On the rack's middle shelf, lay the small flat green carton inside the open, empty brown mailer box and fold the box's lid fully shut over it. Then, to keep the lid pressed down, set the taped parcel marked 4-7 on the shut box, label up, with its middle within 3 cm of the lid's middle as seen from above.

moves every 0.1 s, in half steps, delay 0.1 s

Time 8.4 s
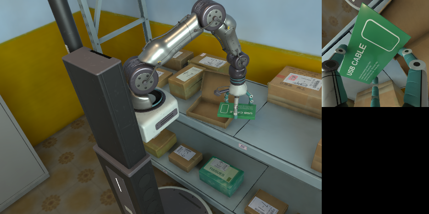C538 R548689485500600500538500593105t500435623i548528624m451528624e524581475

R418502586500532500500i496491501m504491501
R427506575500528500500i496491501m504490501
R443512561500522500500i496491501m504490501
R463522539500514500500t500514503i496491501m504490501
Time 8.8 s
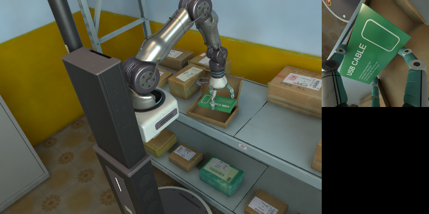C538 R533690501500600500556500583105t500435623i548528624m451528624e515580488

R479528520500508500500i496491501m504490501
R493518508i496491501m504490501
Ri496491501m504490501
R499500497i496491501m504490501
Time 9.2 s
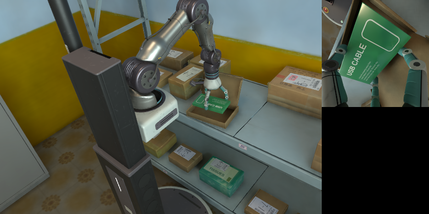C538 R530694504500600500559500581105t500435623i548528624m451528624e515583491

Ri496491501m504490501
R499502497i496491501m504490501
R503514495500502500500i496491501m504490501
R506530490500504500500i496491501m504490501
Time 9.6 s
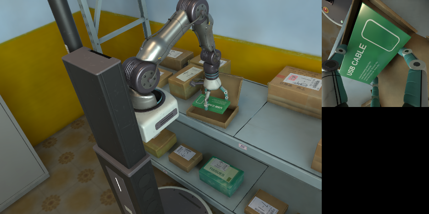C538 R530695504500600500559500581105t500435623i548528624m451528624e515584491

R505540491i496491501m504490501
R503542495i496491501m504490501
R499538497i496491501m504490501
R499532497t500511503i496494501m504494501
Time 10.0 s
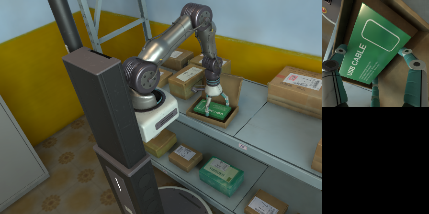C538 R531704503500600500560500580105t500435623i548528624m451528624e518592492

R499520497t500503501i499498500m501498500
Rt500499500i501501500m499501500
Rt500497500i503502500m497502500
Rt500496500i504503501m496503501
Rt500494499i511507499m490506499
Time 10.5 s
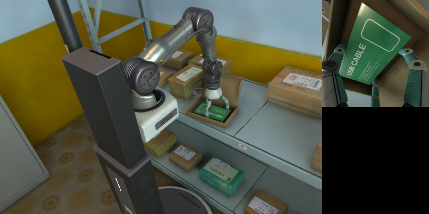C538 R531706503500600500560500580111t500431622i550529624m449530624e519594493

Rt500496499
Rt500501500
Ri502501499
hold
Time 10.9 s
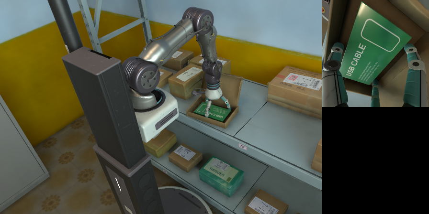C538 R531707503500600500560500580119t500430622i560535623m439535623e519594493

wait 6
R502476497
R502448497
R499422497
R498406496
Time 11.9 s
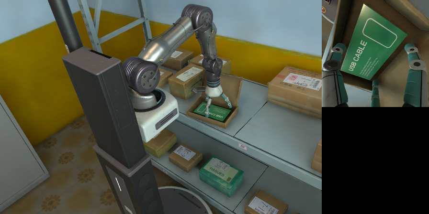C538 R531699503500600500560500580119t500430622i560535623m439535623e516585491

R498394496
R498386496
R502382501500498500500
R509386512
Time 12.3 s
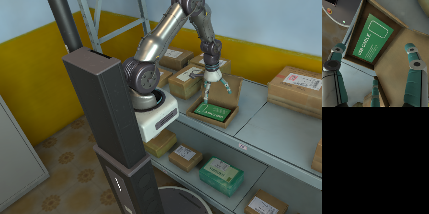C538 R531677503500600500560499580119t500430622i560535623m439535623e507567483

R531416542
R551452570499500502500
R560494580
R555528572
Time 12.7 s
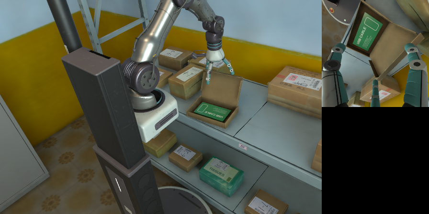C538 R538661513500600500559500581119t500430622i560535623m439535623e507569486

R534556544
R516570516
R503564502
R497548493
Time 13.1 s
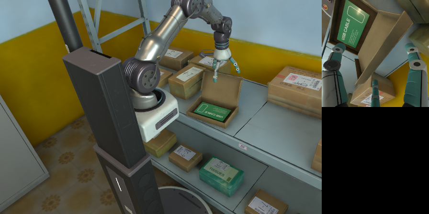C538 R544673521500600499559501581119t500430622i560535623m439535623e512580492

R486522480
R477498465
R468486453
R463484445
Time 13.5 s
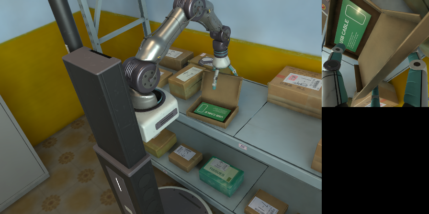C538 R541677517500600500559500581119t500430622i560535623m439535623e511577490

R457488439
R454494436
R452502432
R454512433
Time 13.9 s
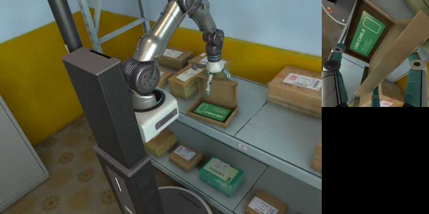C538 R532675504500600500559500581119t500430622i560535623m439535623e508568484

R454524436
R459536440
R463548445
R468556453
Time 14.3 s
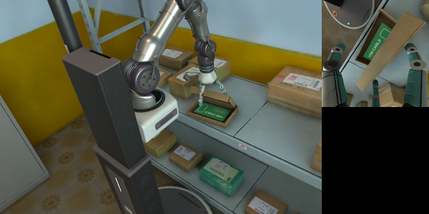C538 R522681491500600500559500581119t500430622i560535623m439535623e511570482

R473558463
R481558473
R488550481
R493542489
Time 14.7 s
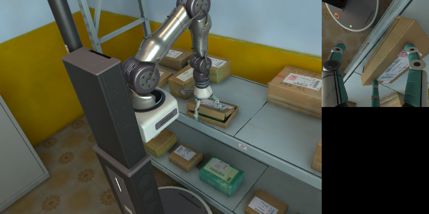C538 R517693484500600500559500581119t500430622i560535623m439535623e518580484

R495534492
R495530492
R497520493
hold
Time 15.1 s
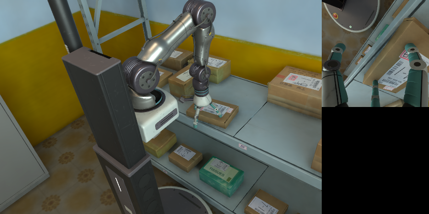C538 R516700483500600500559500581119t500430622i562536622m439535622e520586486

hold
R501478498t500496498i502501498m497502497
R500448500t500484490i514508489m485508488
R498414511t500484490
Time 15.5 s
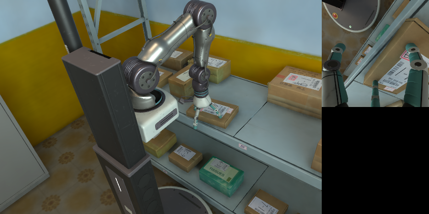C538 R516697483500600500559500581119t500428621i562536621m438536621e518581484

R493396524i511506492m489506492
R485396549500502500500t500496496
R478412576500504500500
R473440600500506500500
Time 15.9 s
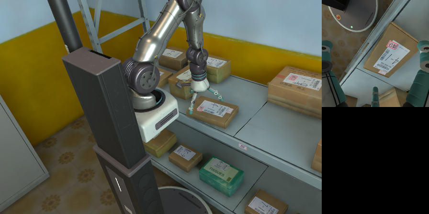C538 R514677490500600500560500580119t500414612i575543612m425543612e502563483

R471468615499508502500
R469488623499506502500
R468496625500506500500
R469498623503506499500
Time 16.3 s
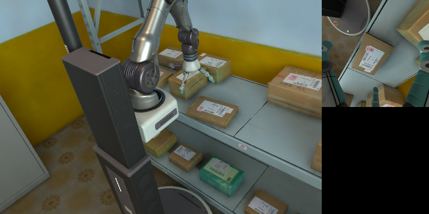C538 R508671515500600499564501577119t500414611i575543612m425543612e492564493

R469500623503506499500
R469502619503506499500
R471506608502506501500
R480516577502506501500
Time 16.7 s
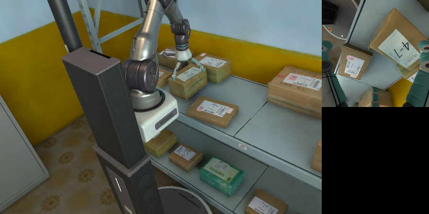C538 R501671540500600499567501574119t500414611i575543612m425543612e486574505

R488522544
R496516519
hold
R499500497
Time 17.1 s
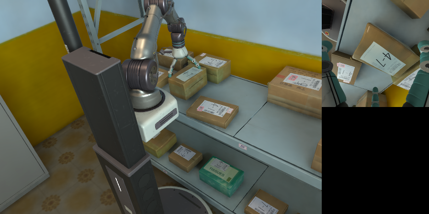C538 R499675549500600499569501573119t500414611i575543612m425543612e485579508

hold
R499502497t500504504i496498503m504498503
R501518498500500500500
R501534498t500504503
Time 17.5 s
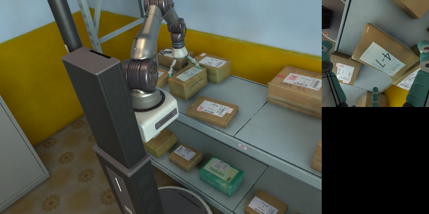C538 R499675549500600500569500573119t500415613i574542613m426543613e485580509

R501546498t500504502i497498502m503498502
R501550498t500502501i497498502m504498502
R500544500t500505503i492495505m508495505
R498536499t500501500i497498502m503498502
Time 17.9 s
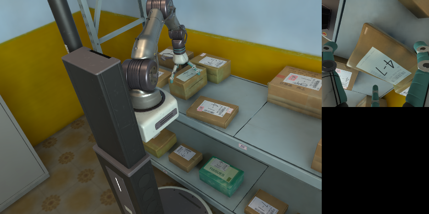C538 R499685549500600499569501573119t500420616i570540616m430540616e486587512

R499520497t500506503i491495505m509495505
Rt500498499i503502498m497502498
hold
Rt500502502i499500501m500500501
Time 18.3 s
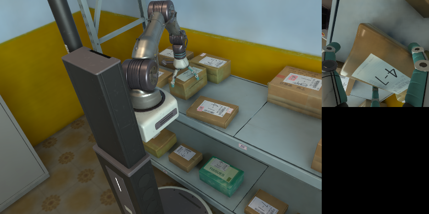C538 R499689549500600500569500573119t500422617i565538619m435538618e486588513

Rt500504503i498499502m502499502
Rt500505504
Rt500505503i497498502m504498503
Ri496498503m504498503
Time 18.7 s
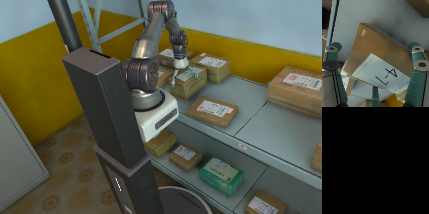C538 R499689549500600500569500573119t500425620i565538619m435538619e486588513

Rt500504502i496498503m504498503
R499500497i501500500m500500499
Rt500502501m500500499
Rt500502501
Rt500501500i493496504m505497503
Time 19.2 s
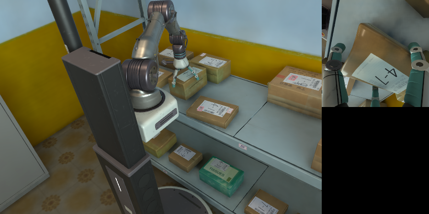C538 R499689549500600500569500573119t500430622i565538620m435537619e486588513

Rt500509503i481489507m516491507
Rt500519504i468482508m530483508
Rt500526504i459477505m539478506
Rt500521502i462478504m538478505
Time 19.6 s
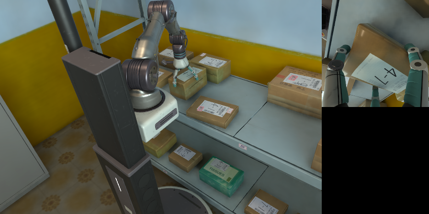C538 R499689549500600500569500573117t500441625i559534623m440535621e486588513

Ri462478504
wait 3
R502474497i463479504
R504446493500504500500
R509424482500516500500
